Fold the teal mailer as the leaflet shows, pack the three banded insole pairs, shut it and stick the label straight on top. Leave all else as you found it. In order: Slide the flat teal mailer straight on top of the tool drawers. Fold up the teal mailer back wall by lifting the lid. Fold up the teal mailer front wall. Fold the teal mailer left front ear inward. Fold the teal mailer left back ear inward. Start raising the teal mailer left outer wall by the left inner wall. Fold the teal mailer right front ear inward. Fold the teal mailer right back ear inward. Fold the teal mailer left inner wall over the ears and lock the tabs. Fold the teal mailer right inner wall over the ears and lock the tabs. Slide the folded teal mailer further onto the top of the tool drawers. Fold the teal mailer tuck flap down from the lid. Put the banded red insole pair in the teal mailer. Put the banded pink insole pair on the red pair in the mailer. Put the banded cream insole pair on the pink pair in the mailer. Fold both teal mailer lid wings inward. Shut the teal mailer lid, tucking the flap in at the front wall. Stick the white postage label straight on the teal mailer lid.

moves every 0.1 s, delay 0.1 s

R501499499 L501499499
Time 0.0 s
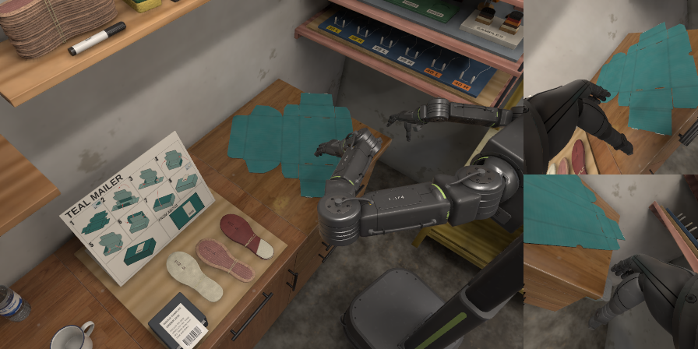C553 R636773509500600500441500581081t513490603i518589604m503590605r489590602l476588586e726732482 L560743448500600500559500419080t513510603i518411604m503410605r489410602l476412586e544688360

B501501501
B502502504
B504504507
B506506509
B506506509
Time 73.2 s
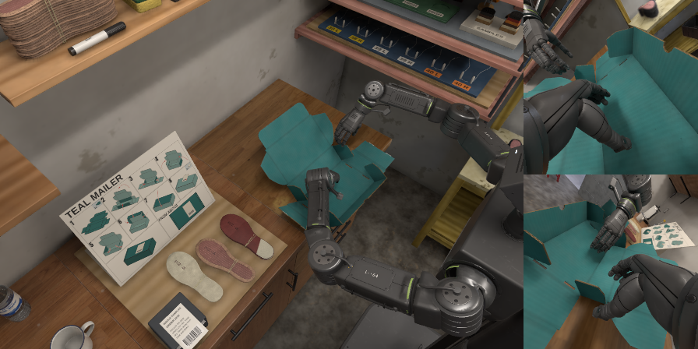C553 R584767495495600505428500431058t513505604i518575606m504574605r490575602l477572592e664723471 L564783450502600503443504418077t513505603i517411604m503421607r490410602l476412586e545737356

Rt500513500i500489500m500488500r500488500l500495500 L486435477502498498500t500505499m500491498e479471477
Rt500509500i500490500m500495500r500495500l500495500e496497500 L474453462505495496500e476485457
Rt500503500i500495500m500495500r500495500 L464472448507493494500e476499438
Rt500499500i500499500m499500500l500498500 L458487437509492492500e480508425
Rt500507499i500496500m500497500 L457495433510491492500e487510422
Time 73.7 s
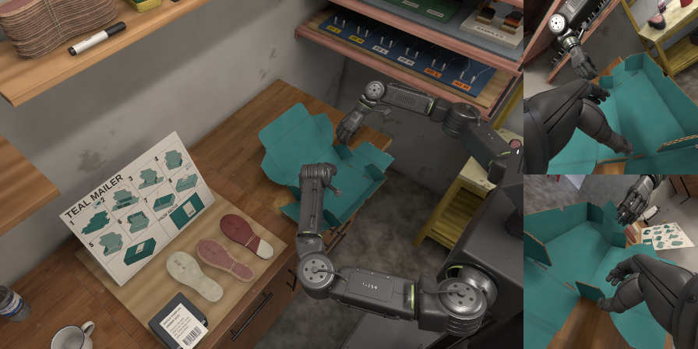C553 R584767495495600505428500431032t513517605i518561605m504561605r490561602l477562592e664722471 L554761437506599510449512415080t513511603i517411604m503411605r490410602l476412586e535727343

Rt500501500i500498500m500499500 L457499433510491492500
Rt500506499i500497499m500498500 L457501434509491493500
Rt500498500i500501500 L457503434509491493500
Ri500501500 L458509436509491493500
L460521439510491494500
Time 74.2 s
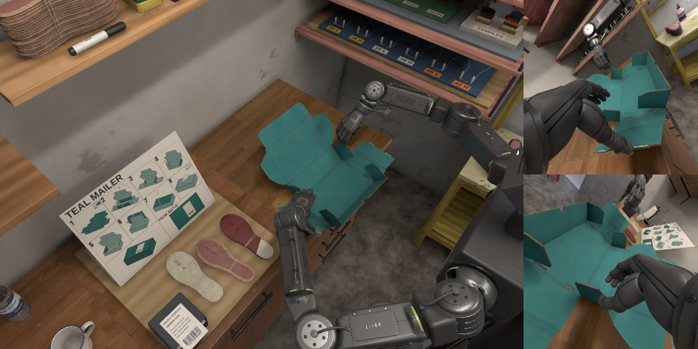C553 R584767495495600505428500431026t513521604i518559605m503559605r490560602l477562592e664722471 L536761410515595526463530412080t513511603i517411604m503411605r490410602l476412586e532731309

Rm500501500 L464531446509492495500
L471534455507493497500e515507465
L480528468505495498500
L490517482
hold
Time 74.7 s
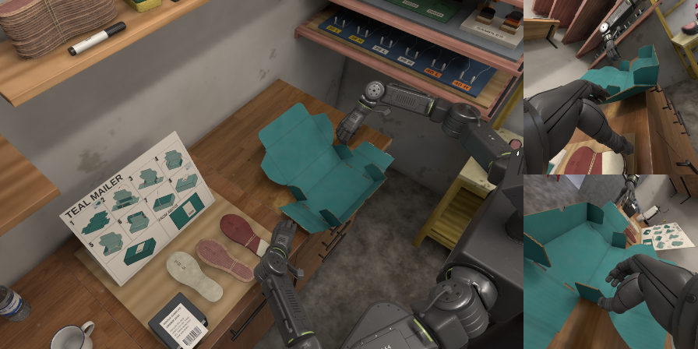C553 R584767494495600505428500431029t513519604i518560605m503560605r490560602l477562592e664722471 L522772391517591539474542413080t513511603i517411604m503411605r490410602l476412586e538734289

L500502499
hold
hold
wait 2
R503499499 L502499500
hold
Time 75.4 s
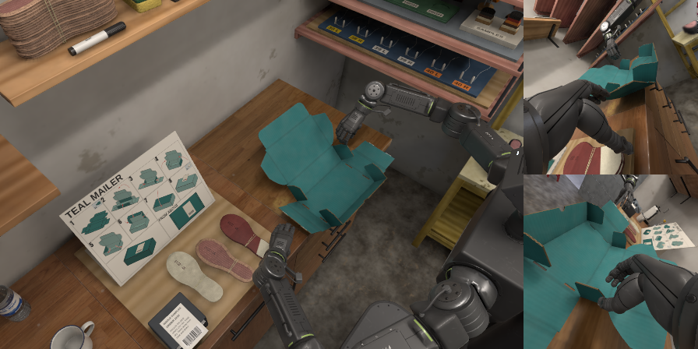C553 R584767495495600505428500431029t513519604i518560605m503560605r490560602l477562592e664722471 L522773390517591539475542413080t513511603i517411604m503411605r490410602l476412586e539735288

L502499500
hold
R501499499
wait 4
R500507495t500503500i500497500m500496500r500496500l500496500 L503505502
R498514492t500504500i500496500m500495500r500494500l500495500 L505511504499500501500
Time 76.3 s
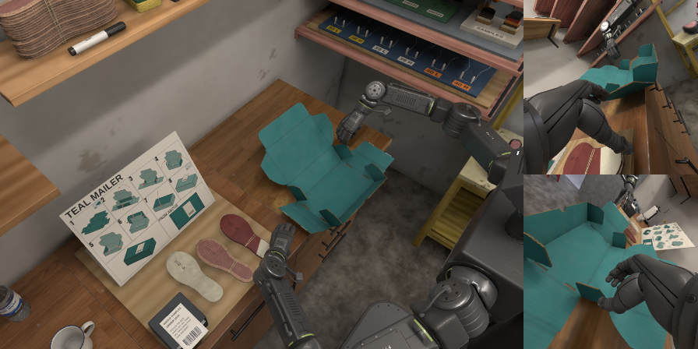C553 R584767495495600505428500431029t513519604i518560605m503560605r490560602l477562592e664722471 L522773390517591539474542413080t513511603i517411604m503411605r490410602l476412586e539735288

R498521492i500496500m500495500l500495500 L507515506
R499521496t500503500i500496500m500495500r500494500l500495500 L508516506
R501518498t500503500i500496500m500495500r500494500l500495500 L509517507499500500500
R501512499t500503500i500496500m500495500r500494500l500495500 L510517508
R501506499t500503500i500495500m500495500r500494500l500495500 L511511509500500500500
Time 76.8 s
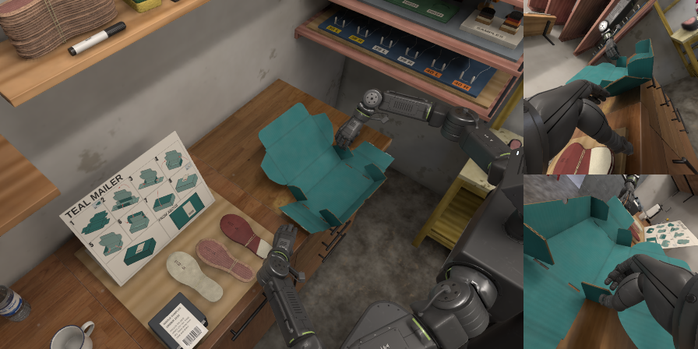C553 R583775493495600505428500431016t513524604i518553605m503552605r490550603l477553592e664725471 L525780393517591538474541412080t513511603i517411604m503411605r490410602l476412586e539737290

R501503499t500504500i500495500m500495500r500494500l500495500 L510504509502500500500
R501502499t500504500i500495500m500495500r500494500l500495500 L509496508504500499500
Rt500504500i500495500m500495500l501495500 L510490508505500499500
R503501498t500504500i500495500m500495500r500498499l501496500 L513483512502500499500
R505501496t500499500i500495500r500499499 L517478517499500500500
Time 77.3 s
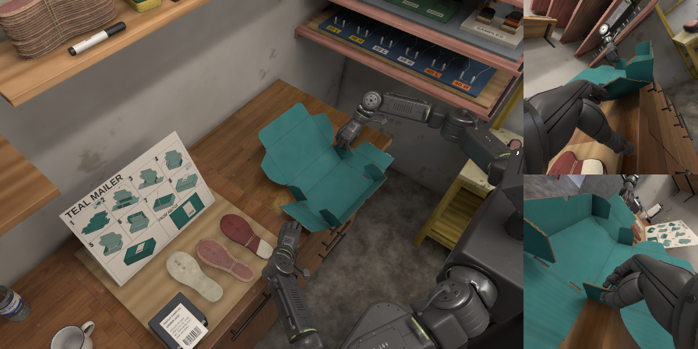C553 R583777492495600505428500431005t513528605i518546605m503544605r489543603l477546592e664726471 L529780397518589541475544414080t513511603i517411604m503411605r490410602l476412586e539740291

R510502493503498503500t501508498i500497499m500499499r500497499l500496500 L521477522497500501500e489487514
R514503489507496507500t502516494i499494496m501498498l500497500 L524478524496500502500e489487517
R518505486512493513500t503523491i499492495m501496497r501497499 L525482525495500502500e489489520
R519507484517492519500t502519491r501496498 L526485525495500501500e491493523
R520510484519492523500t502518492i499489495m500494497l500499500 L527489525496500501500i501500500e491495526
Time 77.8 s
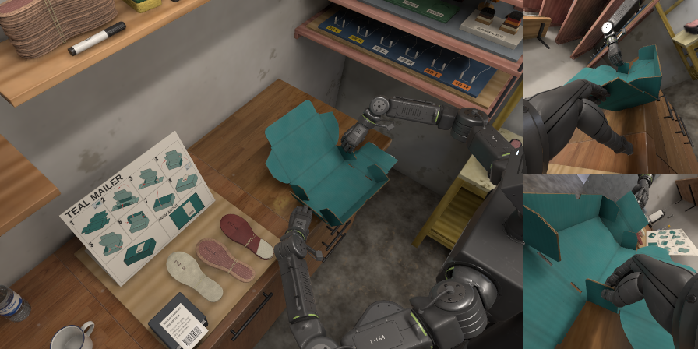C553 R587778489485598514431500427000t513533603i517544604m504543605r489542602l477541592e673727471 L538772406516592536474539412080t513511603i517411604m503411605r490410602l476412586e536736297

R519513485520492525500 L526493525496499501500
R517514487518494523500i500488495 L525497522498494500500
R514515490516497521500t502517493 L523500518501489498500
R511515491514499518500 L523502514502485498500
R508515492512500516500 L523504511502484499500
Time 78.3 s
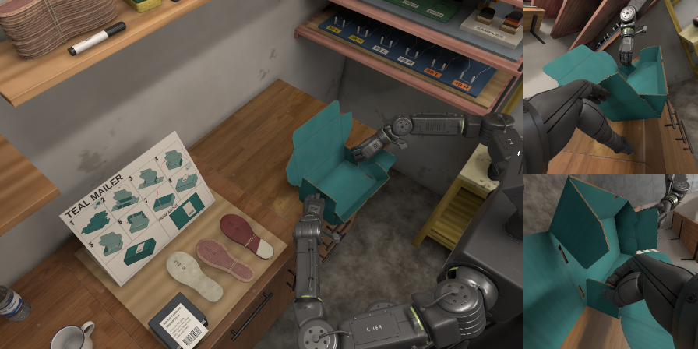C553 R593782484453580537438500422000t513533603i517544605m503542604r490540602l477541592e694729468 L548770415514593534481536409080t513511603i518412604m503411605r490410602l476412586e533734305

R505513495 L523505509501483500500i500499499
R503511498503500505500 L521506507501483500500
R501509500 L520507506501482500500i501500500
R501508500t501517493i499487494r500499500 L518508503500483500500i501501501
L513506502500487500500i501504501
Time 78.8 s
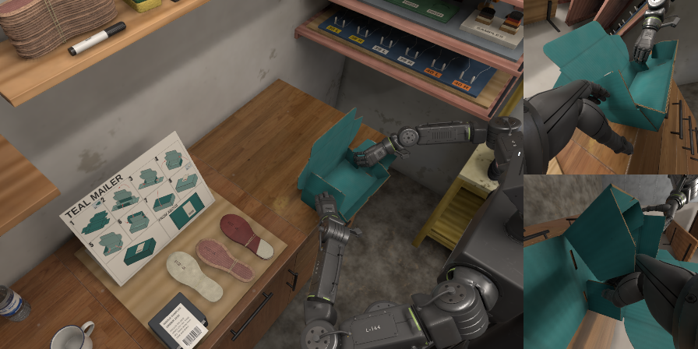C553 R595786483444570544438500422000t513533603i518544605m503542604r490540601l477541592e700731466 L557772419505592538505538408080t513511603i517411604m503411605r490410602l476412586e536743308

Li501506502
Li502507502
Li502509503
hold
Li502507502
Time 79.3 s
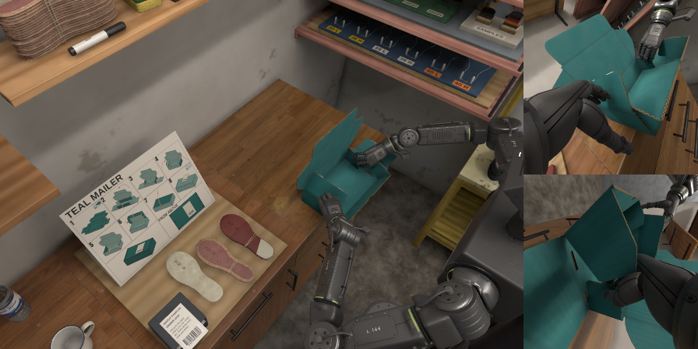C553 R595786482444570544438500422000t513532603i520544605m503541604r489540602l477541592e700731465 L559773419502592539513539409080t513511603i516416605m503411605r490410602l476412586e540749309

hold
hold
Li503502500
hold
Li503501500
Li502502501
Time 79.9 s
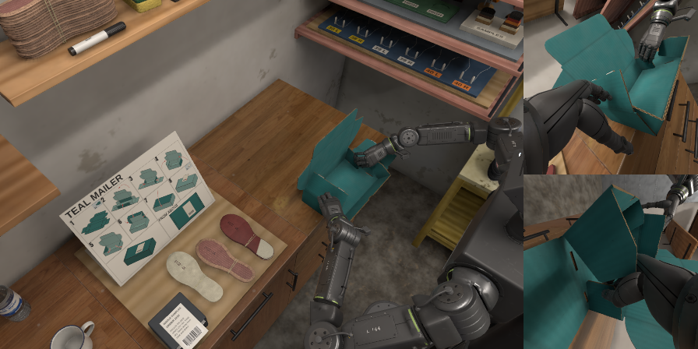C553 R595786482444570544438500422000t513532603i520544605m503541604r489540602l477541592e700731465 L559773419502592539513539409080t513511603i518419606m503411605r490410602l476412586e540749309

Li502503501
Rt502518492i496486493m501496498 Li502502501
Li502500500
hold
Li502499499
Li502498499
Li502499500
Li502499500
Rt503518493r501498499
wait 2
L510502501497496500500i501500500
L519502502496490499500
Rm499497499r500499500 L526503503495486499500
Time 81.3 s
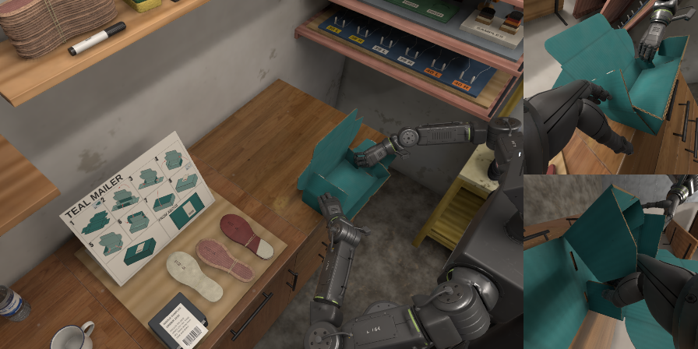C553 R595786482444570544438500422000t513532603i520543605m504542604r490540602l477541592e700731465 L560773419502592539514538409080t513511603i518419606m503411605r490410602l476412586e540749310

L528503504495483499500i502501500
L526503504496478499500
Rt504518492i497485492 L522503503497474500500
L514502502498479500500i502501501
hold
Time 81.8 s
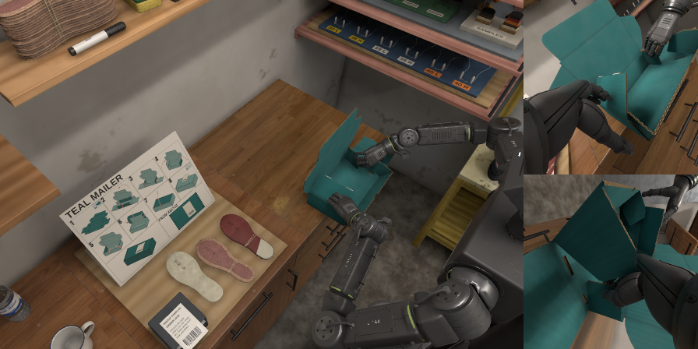C553 R595786483444570544438500422000t513532603i519543605m503541604r490540602l477541592e700731465 L570774420493594534540534415080t513511603i517420606m503411605r490410602l476412586e548761320

hold
Rt504517493i500486493m501496498r500498499 L501502500i502502500
Li503501500
hold
Li502502501
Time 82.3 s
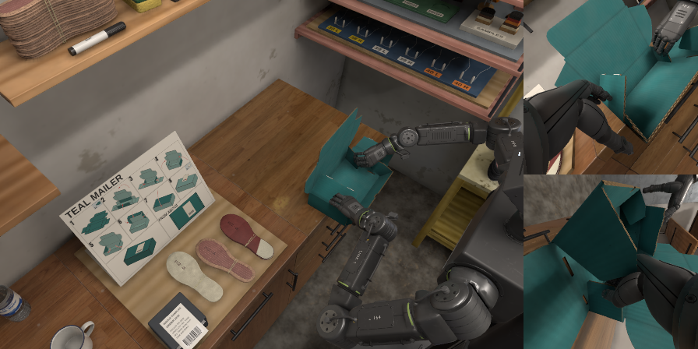C553 R595786483444570544438500422000t513533603i517544605m503542605r490539602l477541592e700731465 L571773420489594533549534419080t513511603i517420606m503411605r490410602l476412586e551764324

Li502502501
Li502501500
Li502499499
Li502498499
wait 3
Li502500500
hold
Li502500501
Li502501501
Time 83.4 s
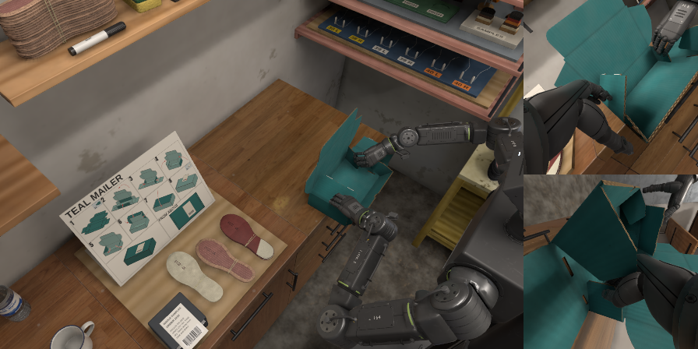C553 R595786483444570544438500422000t513533603i517544605m504542605r490539602l477541592e700731465 L571774420489594532549533419080t513511603i517420606m503411605r490410602l476412586e551764324

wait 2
Li502500500
hold
Li502499500
Lt500497501i502501500
Lt499505498i502505501
Lt499510496
Lt499511496
Lt499509496i501504501
Lt499506497
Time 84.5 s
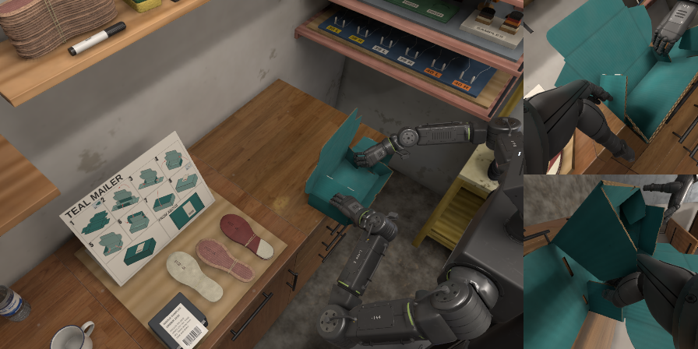C553 R595786483444570544438500422000t513533603i517544605m504542605r490539602l477541592e700731465 L571773420489594533549534419080t512519600i518422607m503411605r490410602l476412586e551764324

hold
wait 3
Li500502500m500492498r499491497
Li501490497m500490497
Lm500490497r499491496
Li503490498m500492498r499491496
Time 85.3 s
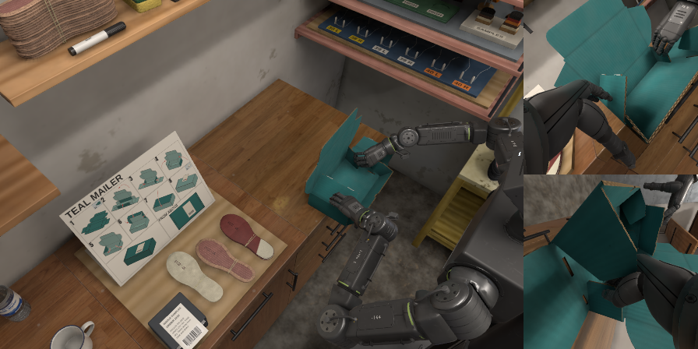C553 R595786483444570544438500422000t513533603i517544605m504542605r490539602l477541592e700731465 L572773420489594533548534419080t511522598i517419606m503403603r489402600l476412586e551764324

L500502499499500500500i505491497m500494498r499492495
Li506491497m500495499r499494496
Li506491497m500496499
Li504491496m500496499
Li501491495m500496499
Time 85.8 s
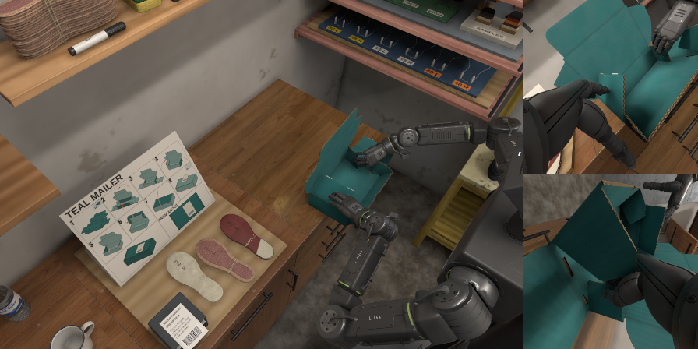C553 R595786483444570544438500422000t513533603i517544605m504542605r490539602l477541592e700731465 L572774420489594532549533419080t511522598i522404601m503394601r487393594l476412586e551764324

Rt504516494i499485492 Li498492496
Li495492495m500498499
Li494497498
Li495504502
L499500500i499504502
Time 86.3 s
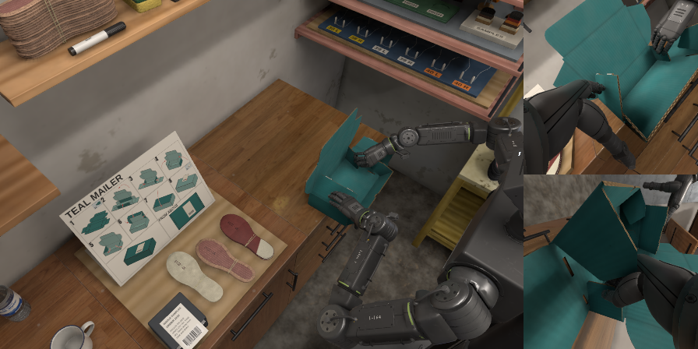C553 R595786483444570544438500422000t513532604i517543604m504541604r490539602l477541592e700731465 L572774420489594532548533419080t511523598i516394596m503390599r487393594l476412586e551764324

Li504504503
R501504501 L511496504501502499500i506504503e480476511
R503505504 L518496502i506504503e454434526
R505505507 L518500497501500499500i506504502e440392541
R506505509 L516504492500498499500i506504502e452365558
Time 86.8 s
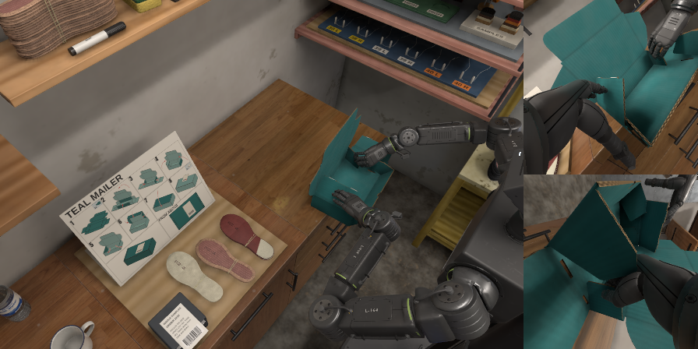C553 R595786483444570544438500422000t513532604i517543604m504541604r490539602l477541592e700731465 L576773421490594534547534419080t511523598i518401600m503390599r487393594l476412586e546757328

R507506510 L509507490499495499500i505504502e482354573
R508506510t504518493i499488494m500497499 L504507494498490501500i503504502e530339599
R508506510 L500507501497485502500i499504502e562367598
L499508508498483504500i496504502e575409583
Rt505520492i496491496r501496498 L503509511499485503500i494504502e571453560
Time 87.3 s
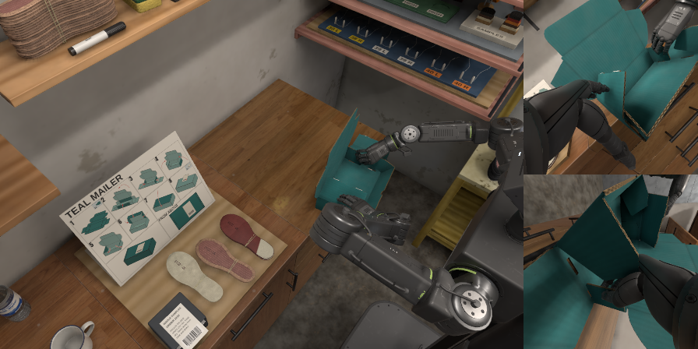C553 R598787487444570544438500421000t511530604i521539603m503542605r489542603l477541592e702731465 L580776419487593533556535425080t511523598i522402600m503390599r487393594l476412586e543698361

R500505501 L505509509501490503500i494504502e558476543
L504508505502494503500i496504501e546486531
Rt508521492 Li500503501e529493518
Li505503502
hold
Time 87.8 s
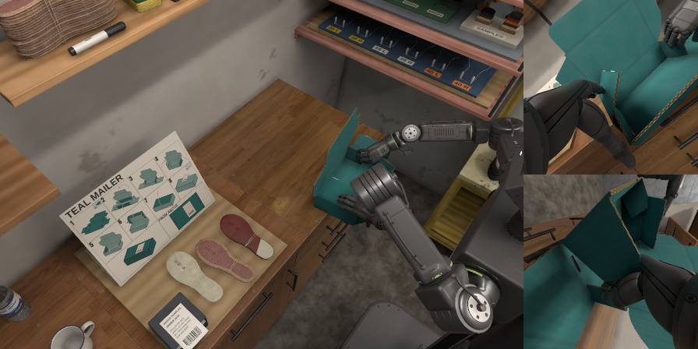C553 R599787487444570544438500421000t511530604i519540604m503542605r489542603l477541592e702731465 L581778422478591534564540434080t511523598i514400599m503390599r487393594l476412586e566685379

Li506504502
L501502501i506504502
hold
Li506500500
Rt509521491i497491495m501496497r501494497 Li506496498
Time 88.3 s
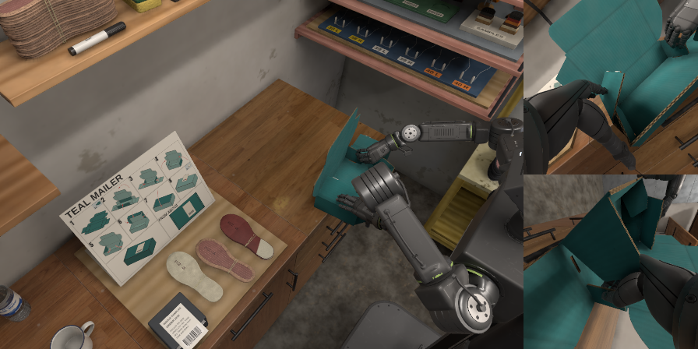C553 R599787487444570544438500421000t511530604i519540604m503542605r489542603l477541592e702731465 L580778422478591534564540434080t511523598i518403601m503390599r487393594l476412586e567685380

Li506494496
L501501500i505493496
L496500500498503498500i503494496e491498493
R499505499 L491499501496504497500i500496497e482497486
R499505498 L486499501495505496500i497501500e474498480
